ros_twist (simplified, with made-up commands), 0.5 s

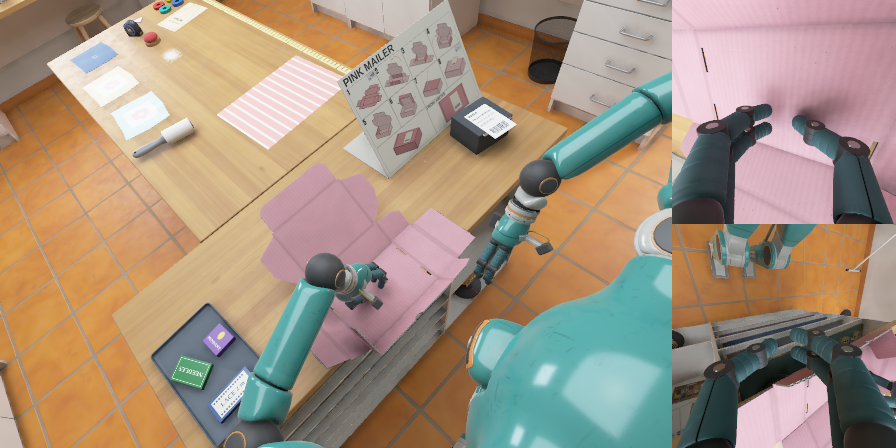R 275 -176 877, -6 56 -83, 0 83 56, 13, tips 0 -16 146, 12 14 147, -12 15 147. L 444 26 864, 0 -37 -93, 0 93 -37, 21, tips 0 18 143, 12 -21 146, -12 -21 146. Base. Camera 126 224 1697, 51 -26 -82, -66 -73 -18

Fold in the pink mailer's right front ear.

right_twist: {linear: {x: 0.014, y: 0.000, z: 0.000}, angular: {x: -0.01, y: -0.01, z: -0.02}}
right_gripper: {position: 0.013}
right_thumb: {thumb_x: 0.000, thumb_y: 0.000, thumb_z: 0.000}
right_index: {index_x: 0.000, index_y: 0.000, index_z: 0.000}
right_middle: {middle_x: 0.000, middle_y: 0.000, middle_z: 0.000}
left_twist: {linear: {x: 0.000, y: 0.000, z: 0.000}, angular: {x: 0.00, y: 0.00, z: 0.00}}
left_gripper: {position: 0.037}
left_thumb: {thumb_x: 0.000, thumb_y: 0.011, thumb_z: 0.001}
left_index: {index_x: 0.000, index_y: 0.000, index_z: 0.000}
left_middle: {middle_x: 0.000, middle_y: 0.000, middle_z: 0.000}
cmd_vel: {linear: {x: 0.000, y: 0.000}, angular: {z: 0.000}}
